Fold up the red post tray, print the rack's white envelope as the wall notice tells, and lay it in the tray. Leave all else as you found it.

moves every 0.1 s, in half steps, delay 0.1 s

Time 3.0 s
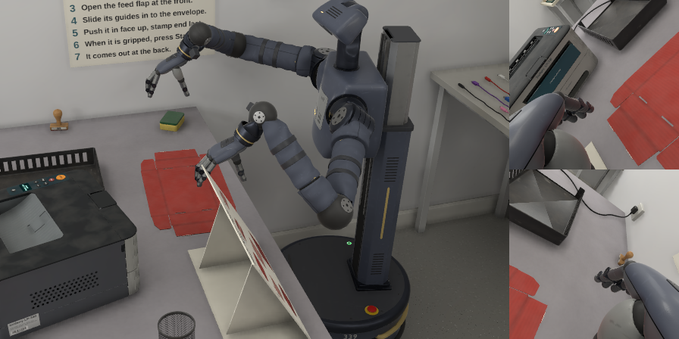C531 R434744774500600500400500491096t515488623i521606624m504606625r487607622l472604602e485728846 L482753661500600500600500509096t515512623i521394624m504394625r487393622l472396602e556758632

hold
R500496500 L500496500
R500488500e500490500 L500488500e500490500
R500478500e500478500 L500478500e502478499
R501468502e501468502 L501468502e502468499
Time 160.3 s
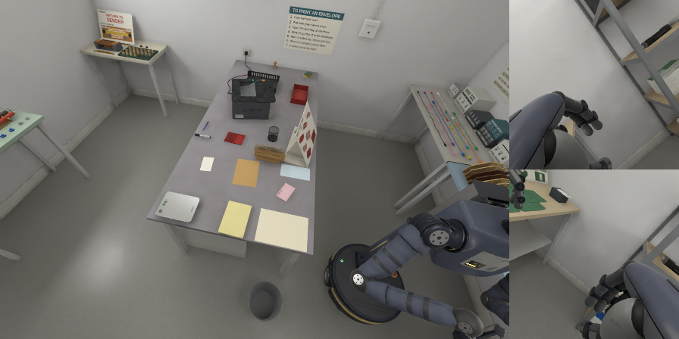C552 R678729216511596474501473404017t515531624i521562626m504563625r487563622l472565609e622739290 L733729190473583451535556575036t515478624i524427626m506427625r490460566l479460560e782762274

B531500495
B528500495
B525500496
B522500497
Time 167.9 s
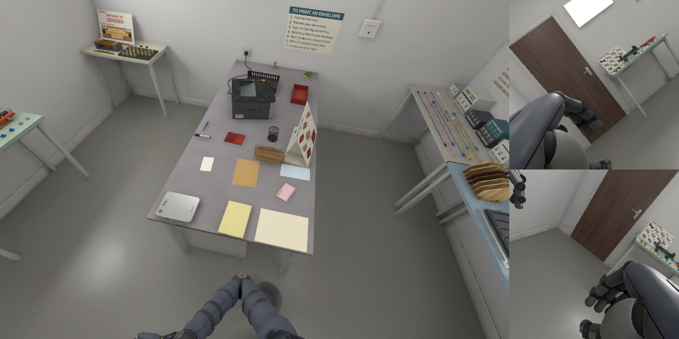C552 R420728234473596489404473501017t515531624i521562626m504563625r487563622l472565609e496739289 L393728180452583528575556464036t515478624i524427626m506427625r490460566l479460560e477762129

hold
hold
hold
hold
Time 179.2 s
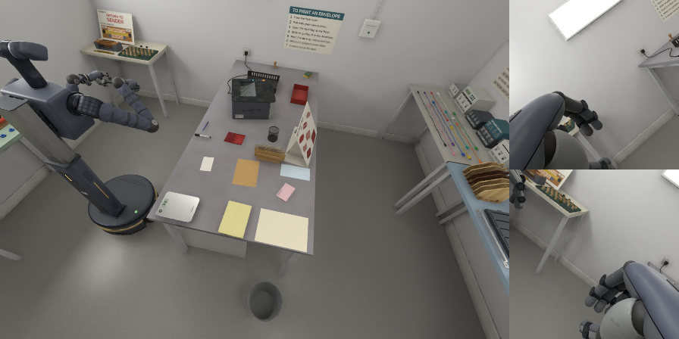C552 R286728600490596527503473596017t515531624i521562626m504563625r487563622l472565609e338739521 L231728628529583548463556426036t515478624i524427626m506427625r490460566l479460560e178762541

R504502502 L504502502 B564499468
B566499465
B566499465
B565499466
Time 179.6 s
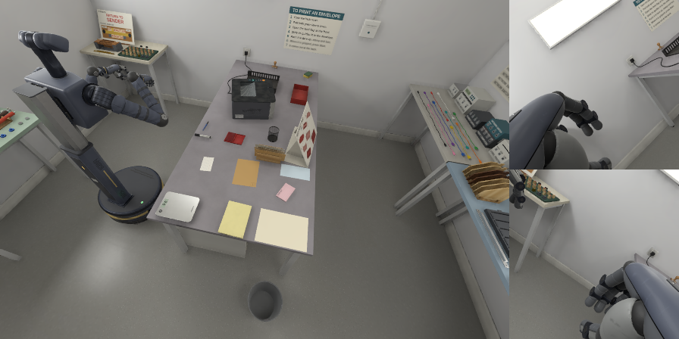C552 R309729623493596528514473595017t515531624i521562626m504563625r487563622l472565609e352739540 L258729658534583544454556431036t515478624i524427626m506427625r490460566l479460560e196762580

B562499466
B557499468
B551499471
B544500475
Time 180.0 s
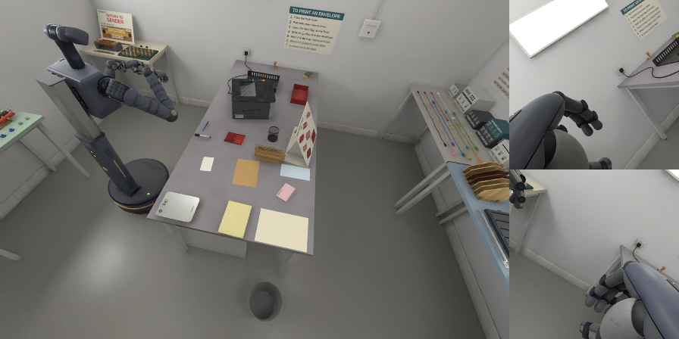C552 R329729640495596528523474594017t515531624i521562626m504563625r487563622l472565609e365739552 L282729679538583541448556435036t515478624i524427626m506427625r490460566l479460560e213762607

B536500480
B527500484
B517500489
hold
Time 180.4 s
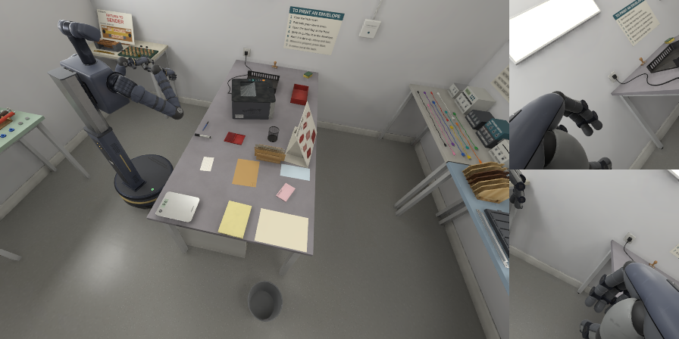C552 R340729647497596528527474593017t515531624i521562626m504563625r487563622l472565609e371739558 L295729688540583539445555438036t515478624i524427626m506427625r490460566l479460560e222762620

R496496495 L496496495 B505500493
B513500484
B524500473
B534499463
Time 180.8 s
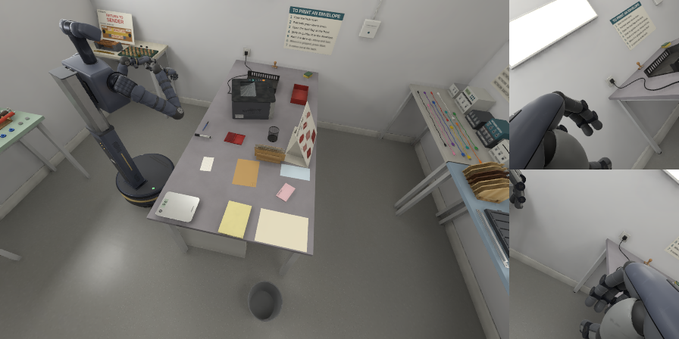C552 R345728647499596529531473591017t515531624i521562626m504563625r487563622l472565609e374739558 L302728690542583538442556441036t515478624i524427626m506427625r490460566l479460560e228762626

R508506506 L510506507 B542499453
R504502500 B549498445
B555497438
B560497433
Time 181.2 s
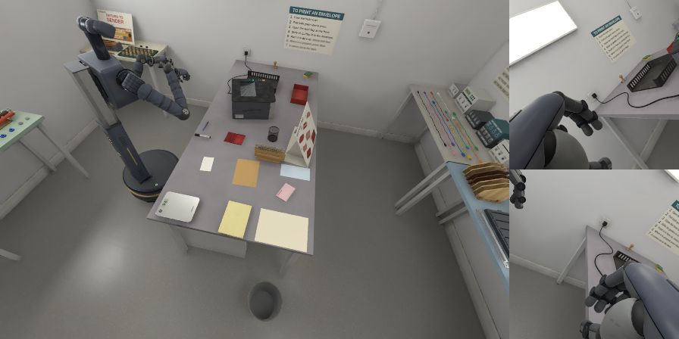C552 R372728648503596529546473585017t515531624i521562626m504563625r487563622l472565609e385739555 L337728698548583530433556451036t515478624i524427626m506427625r490460566l479460560e253762647

R504502500 L504502500 B564496430
B567496426
B567496427
L502498496 B566496428
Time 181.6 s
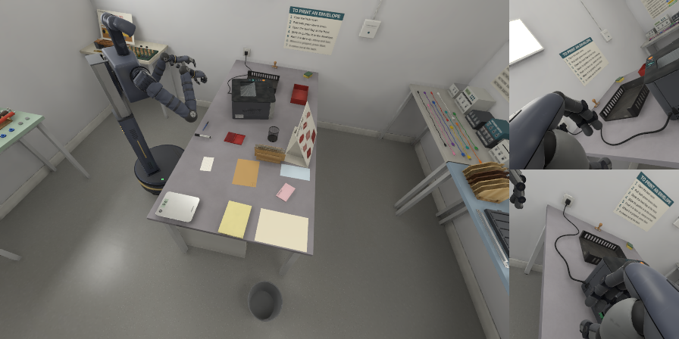C552 R404728645508596527561473574017t515531624i521562626m504563625r487563622l472565609e396739551 L379729701552583520425556465036t515478624i524427626m506427625r490460566l479460560e281762664

B563496430
B559496435
B554497441
L496498498 B547497449
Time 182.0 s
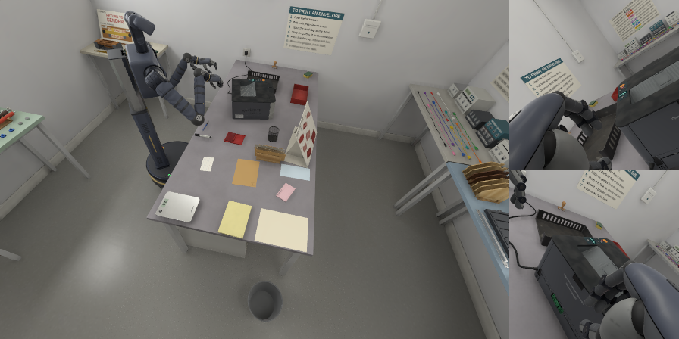C552 R436729633514596525576473560017t515531624i521562626m504563625r487563622l472565609e409739544 L423729693555583509419556481036t515478624i524427626m506427625r490460566l479460560e320762679

L496498500 B539498458
B530498468
B521499478
R495498502 L493498501 B511499489
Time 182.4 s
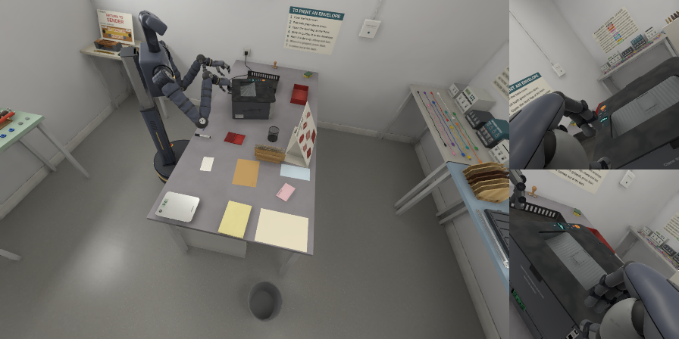C552 R453729624517596523583474550017t515531624i521562626m504563625r487563622l472565609e416739538 L448729684556583502417556492036t515478624i524427626m506427625r490460566l479460560e347762683

L494498503
R495496502
hold
hold
